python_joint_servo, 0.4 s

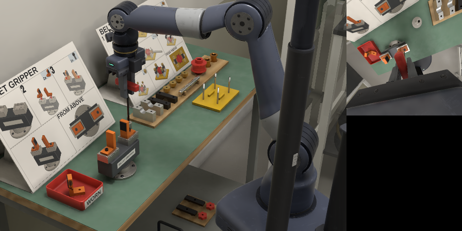R joints -33 28 66 0 85 -165, 462 262 1139, -1 0 -100, 31 -95 -1, 17. Torso joints 530. Base. Camera -770 936 1934, 70 -47 -53, -56 -83 1
arm.servo_j([-0.573, 0.496, 1.155, 0.007, 1.492, -2.886])
arm.gripper.move(0.017)
torso.move(0.530)
base.move(0.000, 0.000, 0.000)

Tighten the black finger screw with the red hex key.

arm.servo_j([-0.574, 0.503, 1.203, -0.001, 1.435, -2.875])
arm.gripper.move(0.000)
